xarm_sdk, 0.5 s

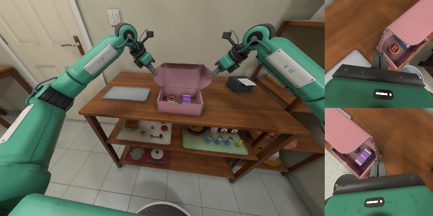R 685 -158 175, 36 42 -83, 76 -65 0, 2. L 685 131 174, 35 -42 -84, -76 -64 0, 2. Base. Head 8 40. Camera 140 12 401, 76 11 -65, 14 -99 0
right.set_servo_cartesian([684.7, -157.7, 174.6, 179.8, -33.5, 49.4])
right.set_gripper_position(18)
left.set_servo_cartesian([685.1, 131.3, 173.9, -180.0, -33.1, -49.9])
left.set_gripper_position(18)
base.move(0.0, 0.0, 0.0)
head.move(8.1, 40.0)

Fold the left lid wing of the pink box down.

right.set_servo_cartesian([671.3, -142.3, 174.5, 180.2, -33.5, 27.9])
right.set_gripper_position(0)
left.set_servo_cartesian([672.2, 115.3, 174.0, -180.0, -33.1, -28.6])
left.set_gripper_position(6)
head.move(8.1, 40.1)
